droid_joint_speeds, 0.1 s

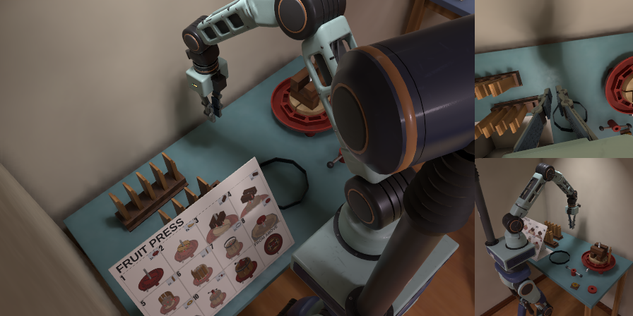R joints 11 39 16 93 -13 49 2, 567 0 976, 1 0 -100, 14 -99 0, 13. Torso joints 423. Base. Camera -132 437 1919, 47 -33 -82, -65 -75 -7

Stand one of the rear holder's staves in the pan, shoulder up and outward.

[-0.52, 0.17, -0.04, -0.22, 0.04, 0.01, 0.59, 0.91, 0.000, 0.000, 0.000, 0.00]
